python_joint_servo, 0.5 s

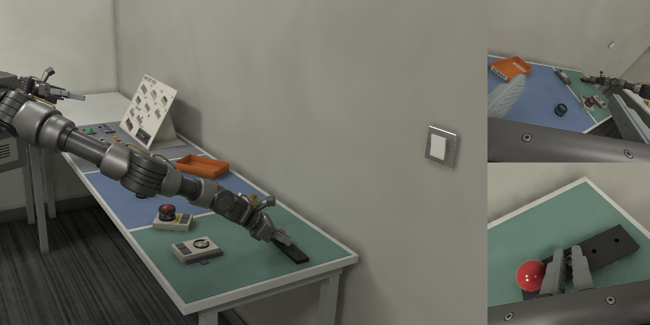R joints 45 66 -69 55 -10 -23 -76, 586 -799 33, 62 -54 -58, -66 -75 0, 10. L joints 37 44 -15 107 -53 16 -97, 570 196 316, 38 -92 -7, -86 -38 35, 110. Torso joints 724. Base. Camera -680 -1577 826, 75 56 -35, 61 -79 3
right.servo_j([0.779, 1.154, -1.203, 0.966, -0.181, -0.394, -1.320])
right.gripper.move(0.010)
left.servo_j([0.638, 0.770, -0.253, 1.876, -0.922, 0.282, -1.688])
left.gripper.move(0.110)
torso.move(0.724)
base.move(0.000, 0.000, 0.000)

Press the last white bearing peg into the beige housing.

right.servo_j([0.781, 1.331, -1.157, 1.329, -0.306, -0.596, -1.203])
right.gripper.move(0.008)
